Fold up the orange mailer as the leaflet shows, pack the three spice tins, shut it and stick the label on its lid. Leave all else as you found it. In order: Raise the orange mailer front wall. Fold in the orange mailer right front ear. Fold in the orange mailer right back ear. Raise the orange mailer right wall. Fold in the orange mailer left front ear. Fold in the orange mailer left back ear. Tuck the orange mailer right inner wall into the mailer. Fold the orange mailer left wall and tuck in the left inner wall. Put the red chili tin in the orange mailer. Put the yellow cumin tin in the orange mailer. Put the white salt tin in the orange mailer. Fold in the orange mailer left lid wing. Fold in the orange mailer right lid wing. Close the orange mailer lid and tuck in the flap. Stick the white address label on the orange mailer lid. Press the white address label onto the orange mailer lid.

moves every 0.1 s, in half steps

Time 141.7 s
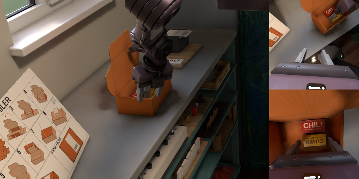C526 R490686628482598507536500593096e555596672 L488659559479591536590503544052e501559466

R515408509e500470528
R520410527500502500500e509464537
R529444562500502502500
R535482596500502502500
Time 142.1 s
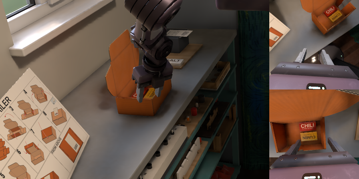C526 R495671638481598508537500593096e560589681 L488659559479591536590503544052e501559466

R541496611500504502500
R541496613502502504500
R539498611502502504500e576468546
R538500609
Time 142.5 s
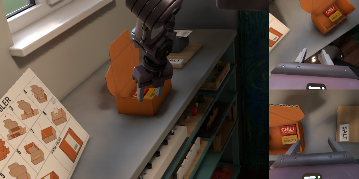C526 R503671663479597509538500592096e578583693 L488659560479591536590504544052e501559466

R538506607500502502500
R538514607502502504500
R536522604502502504500
R533526594
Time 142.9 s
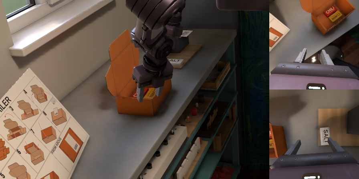C526 R511675686477597510540500592096e593578697 L488659559479591536590504544052e501559466

R528524572500502502500
R518516551e514492503
R510508527e502494502
R505502510e500500500
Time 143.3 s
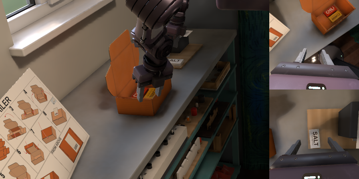C526 R514678696476597510540501592096e598577698 L488659560479591536590504544052e501559466

Re498500500
hold
hold
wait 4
R500500496
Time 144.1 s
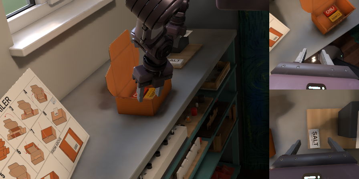C526 R515678696476597510540500592096e598577698 L488659560479591536590504544052e501559466

hold
hold
R502498500
R504502500500500500460
R504518500500500500460
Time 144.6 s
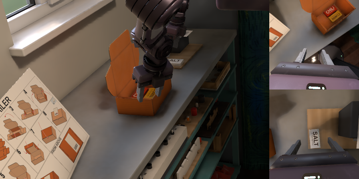C526 R514679696476597510540500592096e597577698 L488659559479591536590504544052e501559466

R502536498500500502460
R502538498
R504532500502500500470
R502524500
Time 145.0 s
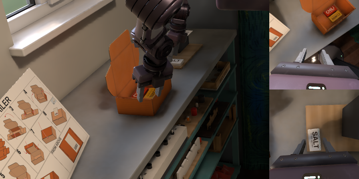C526 R514686696476597511540500592055e596580697 L488659560479591536590504544052e501559466

R502520500500500500500
R502516500
R502514498
R502508498
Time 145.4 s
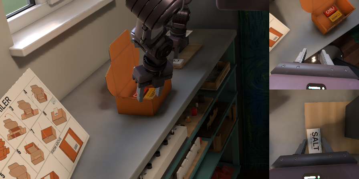C526 R515691696476597510540500592051e594582696 L488659560479591536590504544052e501559466

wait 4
R502498500500500500460
R502498500500500500460
R502498500500500500460
hold
hold
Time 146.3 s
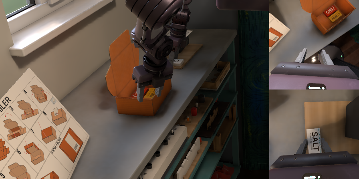C526 R515691696476597510540500592045e594583696 L488659559479591536590504544052e501559466

R502500498500500500490
R502500498500500500490
R502500498500500500490
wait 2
R502478500
R502442500
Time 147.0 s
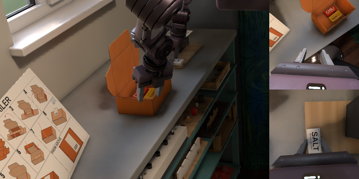C526 R515688696476597510540500592045e596580697 L488659560479591536590504544052e501559466

R495420484
R487420459e497472510
R477438430500498500500
R465462406
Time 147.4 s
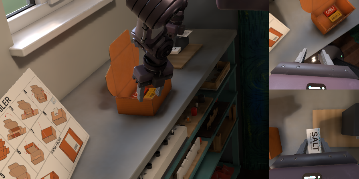C526 R512673687476596510540500592045e595577698 L489659560479591536590504544052e501559466

R460478391500498500500
R460480391
R462480391500498500500e424522476
R462480391e415520468
